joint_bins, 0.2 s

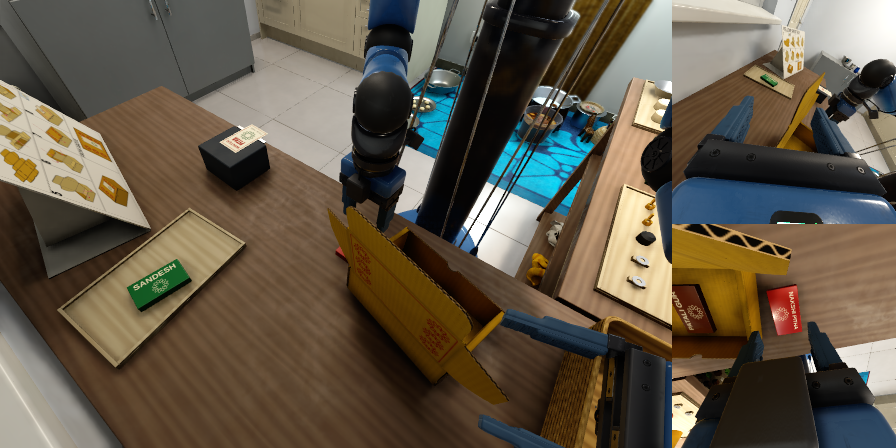R joints -28 1 107 0 -107 32, 397 -47 864, 1 1 -100, -7 -100 -1, 64. L joints 24 26 67 79 -105 105, 585 207 1016, 16 -97 -20, -95 -21 24, 80. Torso joints 725. Base. Camera 736 127 1308, -51 -36 -78, -60 80 2

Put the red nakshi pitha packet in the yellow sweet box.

130 128 126 129 129 125 174 128 128 128 128 128 128 218 128 128 128 128
